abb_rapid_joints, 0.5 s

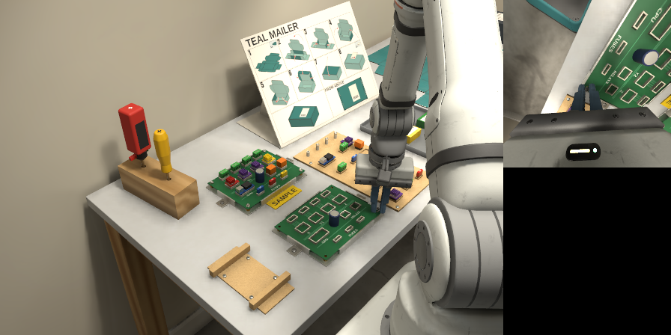R joints 47 44 122 0 14 8, 353 -315 25, 0 0 -100, 82 57 0, 8. Torso joints 571. Base. Camera -37 409 715, 59 -55 -59, -70 -71 -4
MoveAbsJ [47.1,43.7,122.5,-0.2,13.5,8.0], vmax, fine, tool0;
g_MoveTo 7.7;
Set_torso [571.0];
Set_base [0.0,0.0,0.0];

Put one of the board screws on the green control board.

g_MoveTo 22.7;
